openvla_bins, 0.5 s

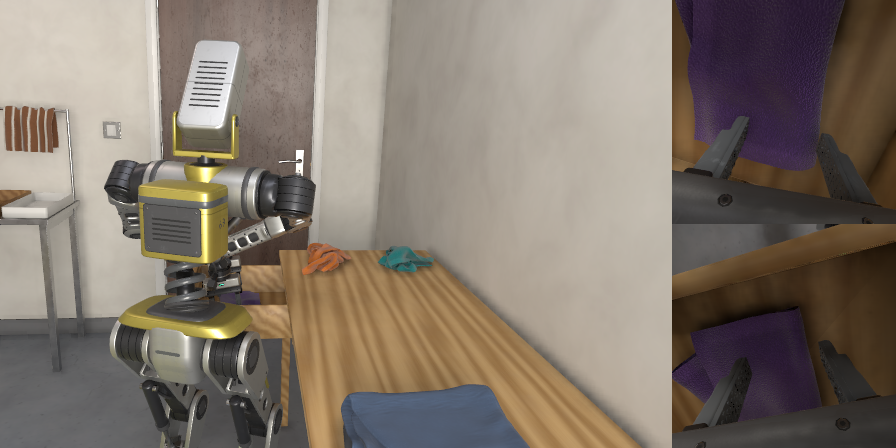R -349 286 1633, 12 95 27, -98 16 -11, 66. L -381 240 1813, 12 96 26, -98 16 -11, 66. Base. Camera 1363, 5 -97 -24

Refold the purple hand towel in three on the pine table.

136 82 118 127 127 133 152 139 84 118 129 127 133 153 128 128 128
